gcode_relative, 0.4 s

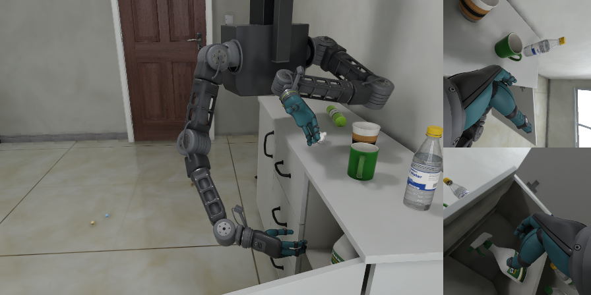R 528 -186 621, 5 99 -13, 100 -4 6, 56, tips 15 11 124, 24 82 125, 6 83 125, -10 40 66. L 448 -136 963, 75 -65 -11, -43 -60 68, 96, tips 15 12 123, 21 -106 124, 4 -107 125, -13 -107 122. Base. Camera 1210 -734 1281, -85 37 -38, 41 91 -1

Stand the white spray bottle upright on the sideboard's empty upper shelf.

M2
